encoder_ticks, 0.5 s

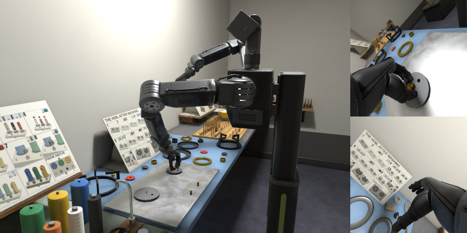R joints -9 131 8 121 96 -39 49, 479 -305 368, 0 0 -100, 100 0 0, 81, tips 13 -10 103, 18 89 104, 3 89 105, -11 90 102, -24 88 86. L joints 91 22 -137 100 -42 17 105, 390 28 34, 1 1 -100, 25 97 1, 23, tips 13 -21 104, 20 -56 105, 5 -57 105, -8 -35 50, -18 -34 45. Torso joints 780. Base. Camera -53 1158 555, 35 -91 -21, -93 -36 0
1949,3542,2143,3428,3141,1607,2604,81,13,-10,103,18,89,104,3,89,105,-11,90,102,-24,88,86,3087,2300,485,3181,1565,2239,3247,23,13,-21,104,20,-56,105,5,-57,105,-8,-35,50,-18,-34,45,780,0,0,2048

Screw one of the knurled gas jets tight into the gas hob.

1950,3542,2143,3427,3143,1607,2602,81,13,-10,103,18,89,104,3,89,105,-11,90,102,-24,88,86,3141,2269,382,3330,1991,1815,3194,10,13,-28,103,20,-55,104,5,-56,104,-8,-34,54,-17,-33,49,779,0,0,2048
